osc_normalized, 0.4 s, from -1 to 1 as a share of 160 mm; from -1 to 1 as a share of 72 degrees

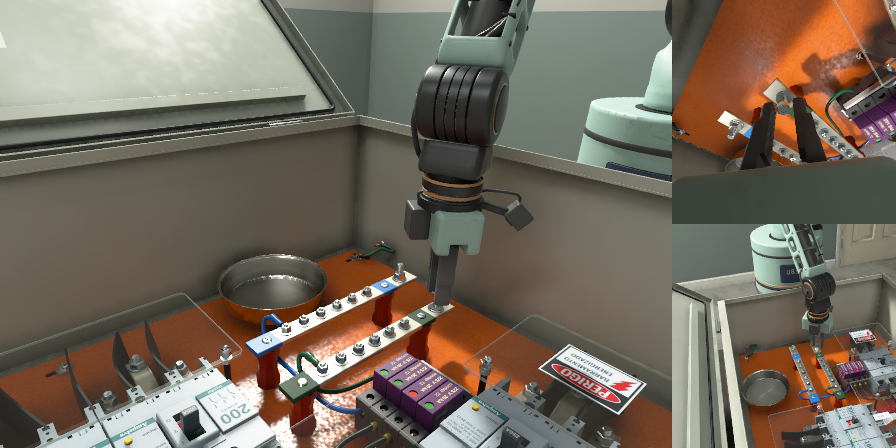R 637 -59 706, 0 0 -100, 58 81 0, 19. Camera 1042 218 1005, -61 -69 -39, -76 65 2

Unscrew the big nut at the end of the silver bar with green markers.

[-0.001, -0.001, 0.002, 0.000, 0.001, -0.617, 0.52]
